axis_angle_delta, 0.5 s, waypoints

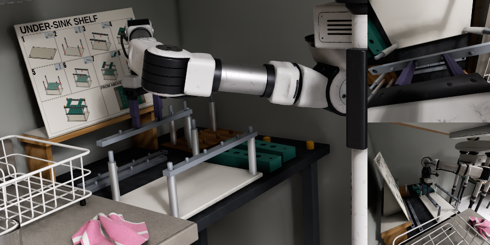R 752 58 1038, 1 0 -100, -2 100 0, 73. Base. Camera -320 1098 1406, 65 -72 -25, -75 -65 -9

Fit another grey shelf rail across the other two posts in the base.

position: -2.8 0.7 0.0; rotation: -0.41 0.58 -0.71 0.7; gripper: 6.3
